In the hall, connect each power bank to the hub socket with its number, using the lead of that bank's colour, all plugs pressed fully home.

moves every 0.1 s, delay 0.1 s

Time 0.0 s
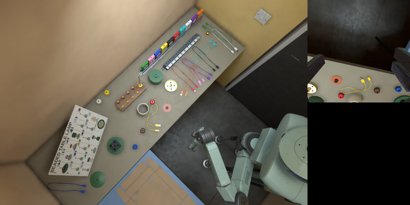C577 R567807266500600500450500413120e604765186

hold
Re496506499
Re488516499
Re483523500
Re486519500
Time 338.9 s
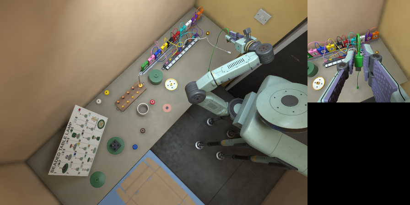C577 R605738400466560572590500543016e556747323

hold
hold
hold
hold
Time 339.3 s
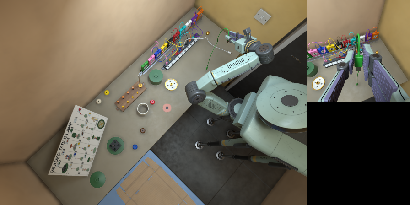C577 R605738400466560572590500543016e556747323

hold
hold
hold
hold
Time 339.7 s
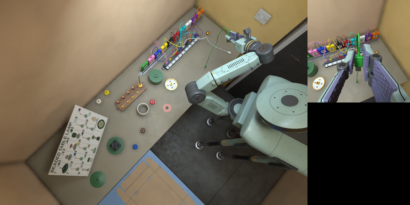C577 R605738400466560572590500543016e556747323

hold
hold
R496511507501499501500
R492524515503497502500
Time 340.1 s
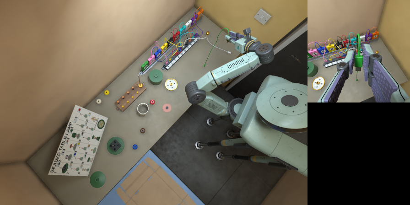C577 R605739400465560572590500543016e555748323

R487536519504496503500
R486542518504495504500
R485544516505495504500
R484544515505495504500
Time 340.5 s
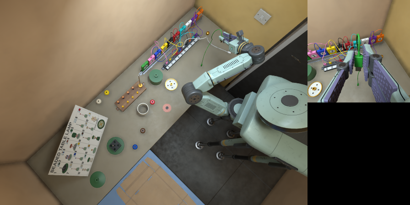C577 R600755408457554573587502549016e551755323

R482545515505495504500e491512495
R482543514505496504500
R480544512505496504500
R478544511505496504500
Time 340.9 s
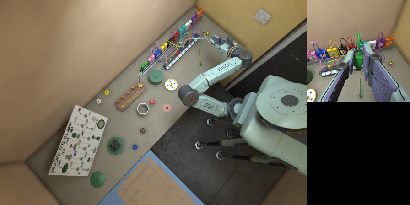C577 R592775414449545573583503556016e547760321

R476542509506496504500
R474542507506495504500
R471541506506496503500
R468539504506496504500
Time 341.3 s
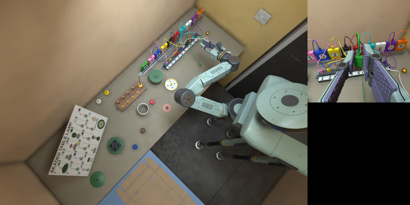C577 R581793418442535573579503561016e543768320

R466538503506496504500
R466537501506496504500
R466536498506496504500
R466537495506496504500
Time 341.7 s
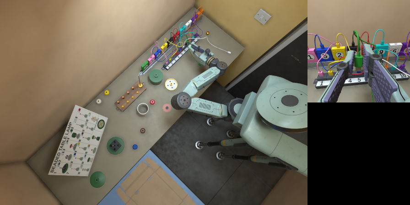C577 R566810419436524573575502566016e539777315

R470535493506497504500
R474533492506497504500
R478531491506496504500e495520496
R483526492506497504500
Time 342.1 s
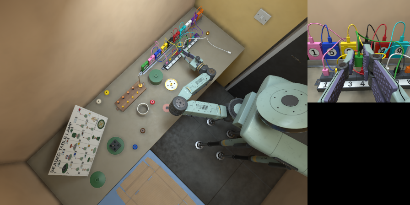C577 R553826416431513571572500570016e537787312

R487519500504498502500
R487514509
R486513513
R487512513
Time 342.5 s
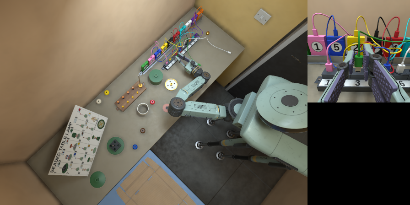C577 R547834418429508570570498572016e536792313

R490510509
R494509505
R497506503
hold
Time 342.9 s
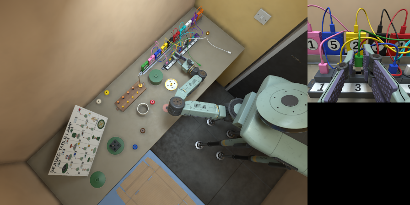C577 R543838421429508570570498572016e536795315

hold
hold
hold
R501500499501500501500
R501502499501500502500
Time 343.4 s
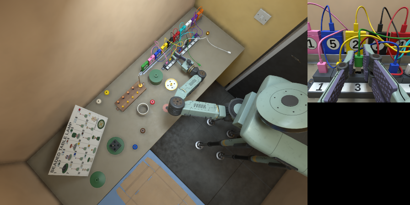C577 R543838421429508570570498572016e536795315

R501504500
R500506500
R499505500
R498503500
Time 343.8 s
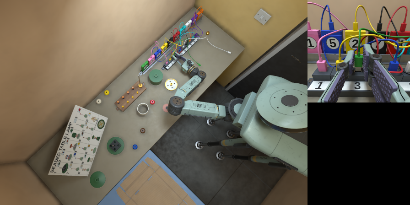C577 R544840421429506570570499571016e536796315

R499505499
R501507499499500499500
R501510499
R501513499498500498500
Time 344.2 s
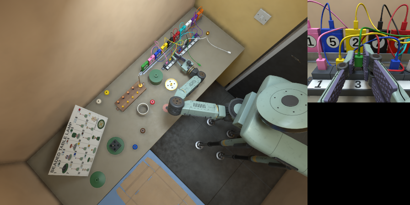C577 R543841421429505570570499571016e536798316

R500515499
R500517499497500497500
R500520500496500496500
R500522500495500495500
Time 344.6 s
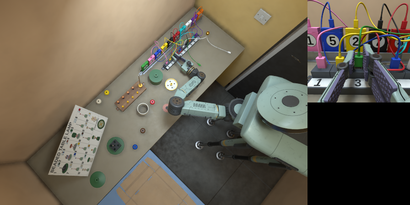C577 R543842421429504570570498571016e536799316

hold
hold
hold
hold
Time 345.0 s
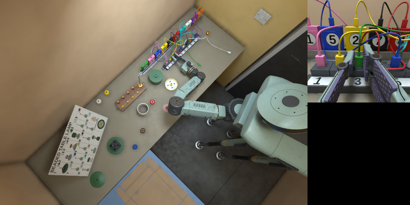C577 R543843421429504570570498572016e536800316

R500509499497500497500e500496500
R500501499498500498500
R500499500
hold
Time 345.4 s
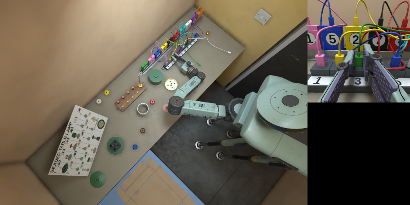C577 R543843421429506570570498572016e536798316

R501499499
hold
R501499499500500500511
hold
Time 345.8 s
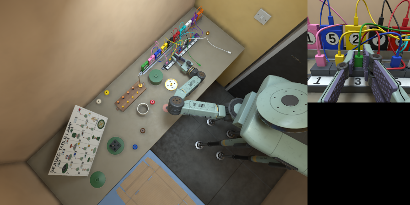C577 R543843421429507570570498572016e536798316

hold
hold
R501500499
R509498491
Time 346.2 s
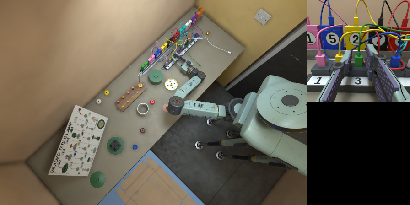C577 R544843421429507570570498572027e536798316

R517495483499500499497
R517492483495500494500
R514490487490500489500
R513490490487500487500
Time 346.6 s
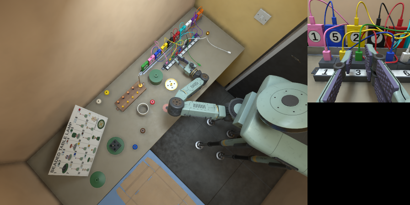C577 R550840415429515569570498572024e536794311

R514491490487500486500
R515492491487499486500
R518494493487499485500
R520498496487500486500
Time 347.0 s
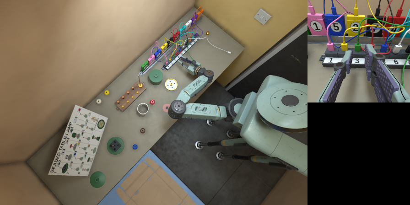C577 R555837411434539564569497572024e536787308

R520500497487500486500
R521501499487499486500
R521502500487499485500e503492514
R521503500487500485500e503496514
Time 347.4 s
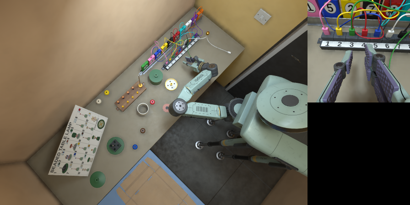C577 R566836409446566552568497573024e538782312

R522503500487500486500e502499516
R522503501487499486500
R521503501487499486500
R521504501487500486500
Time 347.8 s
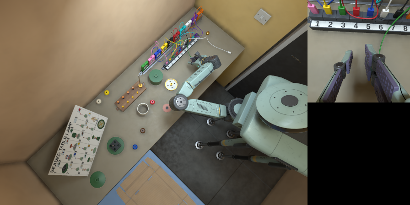C577 R575837410463585536566497575024e539783320

R521504501487500486500
R521504501487499486500
R522503502487499486500
R521503502487499486500
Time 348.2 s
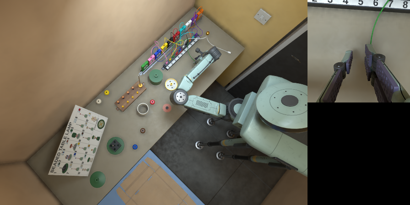C577 R585839410482597518565498576024e540786330

R520503501487499487500e504508520
R517503501490500489500e504506516
R512502501493500492500
R506501500
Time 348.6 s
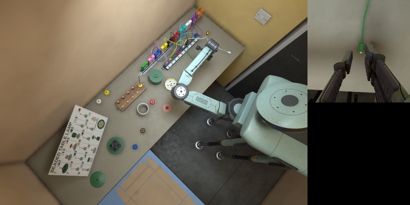C577 R593840411500600501565499576024e542789337

R502500500499500499500
R500500500
hold
R498503501
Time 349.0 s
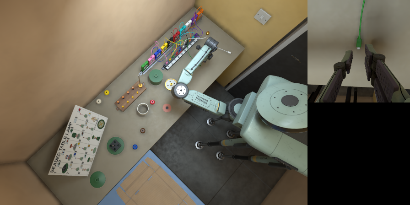C577 R594840411502600499565500576024e542789337

R494517506500503500500
R489531511500506500500
R492531509e499516502
R497524503e500509501
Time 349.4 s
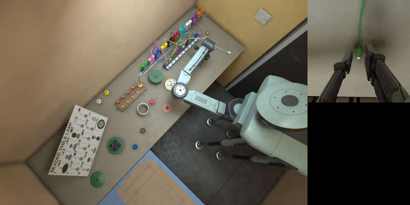C577 R591849414502600498568500573024e541794338

R500515500
R500508499
R500504500
R500503500
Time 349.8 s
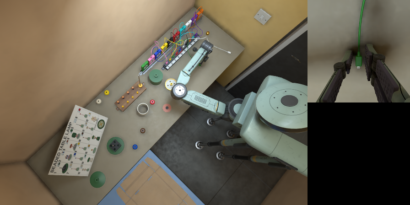C577 R591855414502600498569500573024e541797338

hold
hold
R499503500499500500490
R499503500499500500490
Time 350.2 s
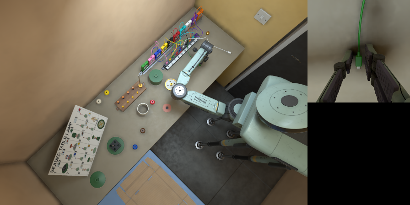C577 R591855414502600499569499573024e541797338

R499503500500500500490
R499503499499500500481
R499502499
hold
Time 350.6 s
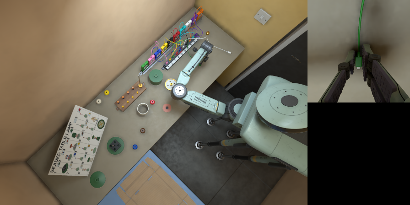C577 R591855414502600499569499572013e541798338

hold
hold
hold
hold
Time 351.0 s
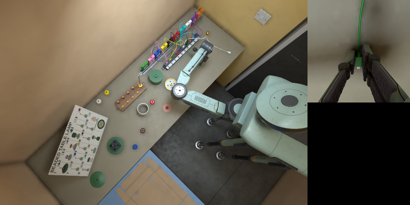C577 R591855414502600499569499572012e541798338

R499493499
R499483499
R500472500
R498466501501500501500e502480500
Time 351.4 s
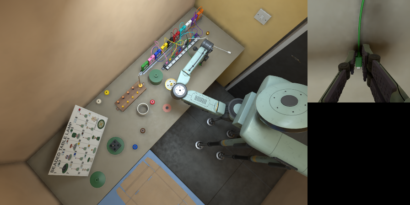C577 R590850414502600498569500573012e541796338

R489460503506500506500e501472493
R479455505510500511500e500469486
R475454505513500513500e500470482
R473456505513500513500e500474480
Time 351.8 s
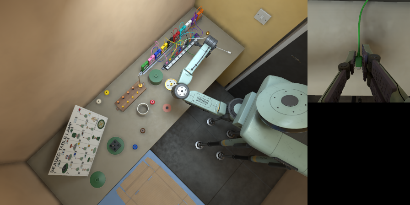C577 R583829416489599512569499573012e542782333

R469457503513501514500e500477477
R466461500512501514500e499481473
R460466496513500514500e498486467
R457474492513500513500e496495460
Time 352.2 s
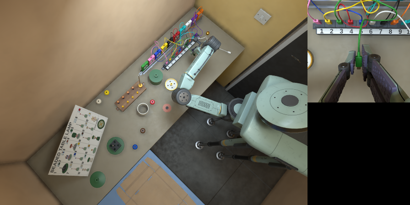C577 R568812416469590530569499572012e541774321

R454480487513500513500e495502455
R452485483513500514500e496508451
R453491479513500514500e497515446
R454495475513500514500e500521443
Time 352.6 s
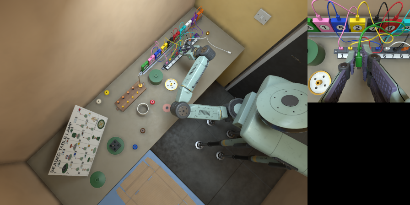C577 R547805408452574547570499572012e539777299

R457499471512500513500e504525442
R459503468512500513500
R461505466513500514500
R462507466513500514500
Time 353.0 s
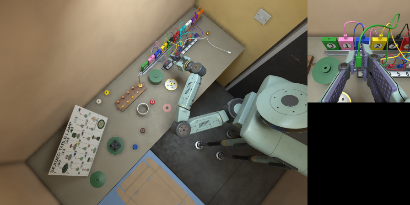C577 R528805395439553559570500571012e543791273

R460509467513500514500
R460510473512500513500
R457512487513500514500
R455515503513500514500
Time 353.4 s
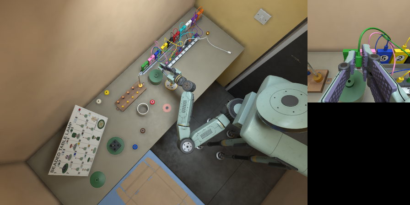C577 R513809384432530567570500571012e551808256

R457517518513500514500
R463516528512500513500
R474515525507499508500
R483515519
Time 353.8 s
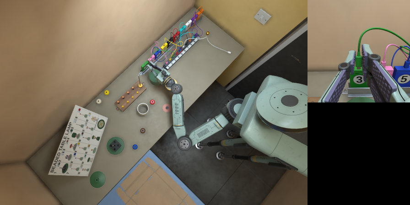C577 R495816392429505570570501571012e554833261

R486513515
R487512514
R490511510500500500500
R494509506
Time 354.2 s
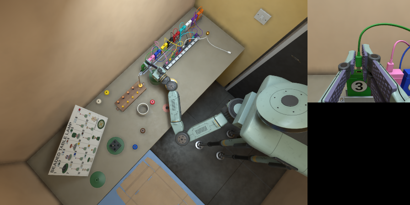C577 R489822399428503570570502572012e552840270

hold
R500502501
hold
R500500500
hold
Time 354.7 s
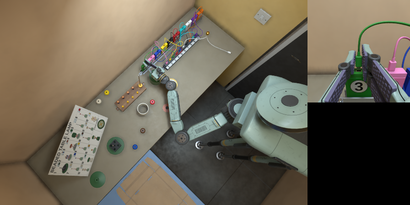C577 R488823399428503570570501572012e552841271

R500500499501500500500
R500502499
R500503500501500499500e504508502
R500504501e503507502
R500504500
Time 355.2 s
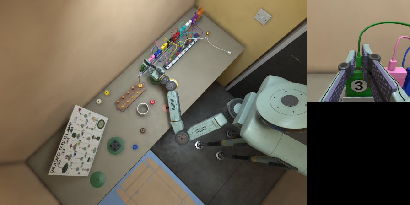C577 R488824399428503570570500572012e553843271

R499503500
R499505500
R500509500498500499500
R500514500498500498500
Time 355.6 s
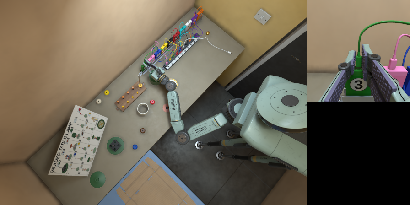C577 R488825399429502570570500571012e554844271

R500518500497500497500
R500523500496500496500
R500526500496500494500
R500527500
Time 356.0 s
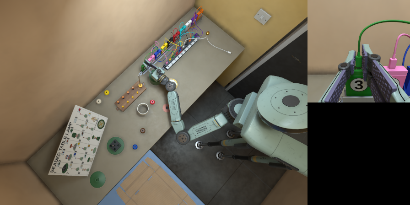C577 R489825399429500570570501571012e555846271

hold
hold
R499514501495499495500
R499503500497499496500
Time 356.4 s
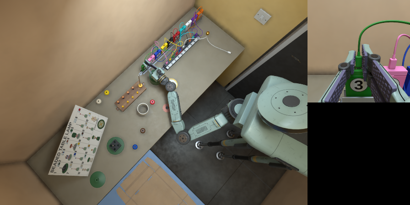C577 R489825399429499570570500571012e555846272

R498500501
R498500501499500499500
R499501501
R500502501
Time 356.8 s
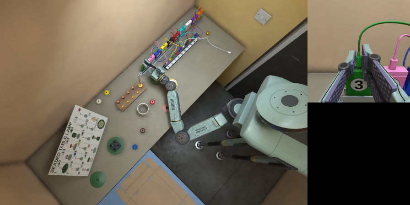C577 R488825399428503570570500572012e554844271

R500502500
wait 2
R500501500
R501501500
R501502500
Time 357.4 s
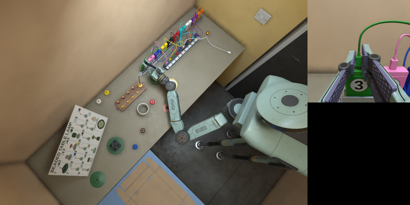C577 R488825399428502570570500572012e554844271

R501503500
hold
hold
R501501500
R501499501
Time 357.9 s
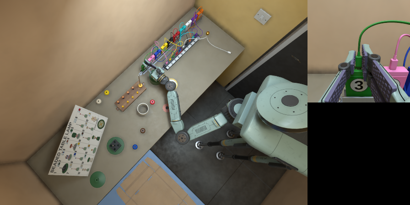C577 R488825399428502570570500572012e554844271

hold
R501498500
hold
hold
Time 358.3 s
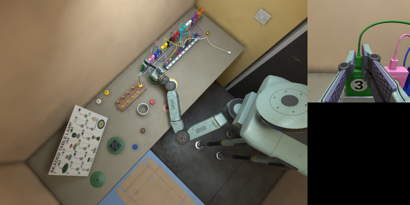C577 R488825400428503570570500572012e553843271

hold
R502499500
hold
R502500500
R502502500
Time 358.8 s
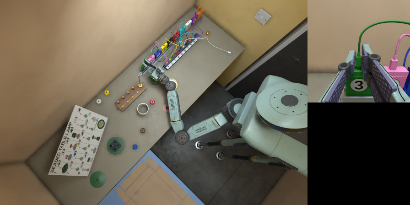C577 R488825400428503570570500572012e554843271

R502503500
hold
hold
R502503501
R503503501
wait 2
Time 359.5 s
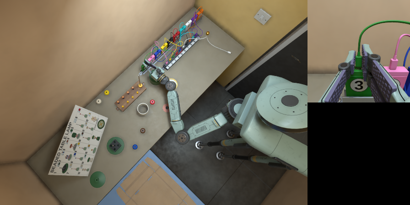C577 R488825399428501569569500572012e554844272

hold
R504503501
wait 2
R502504500
R500505500
R500508500499501498500
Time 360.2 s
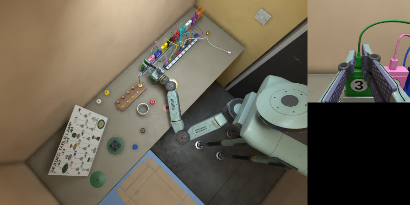C577 R488825399428501570570500572012e554845271

R500512500498500497500
R500516500
R500520500497500496500
R500524500496500495500
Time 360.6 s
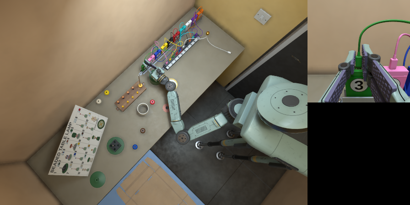C577 R488825400429500570570501571012e555845271

R499527500
R499525499496499494500
hold
hold
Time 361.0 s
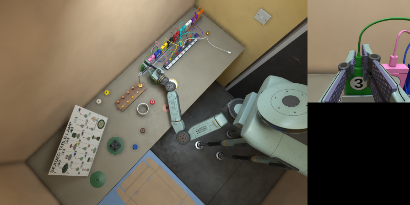C577 R488827400429500570570501571012e555846272

R499526499495499493500
R499528499
R499529499
hold
hold
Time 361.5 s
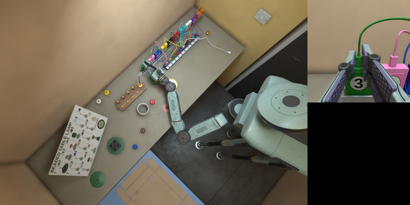C577 R488827399429499570570501571012e556848272

R498528500493499490500
R498527500492499488500
R499527500493500489500
hold
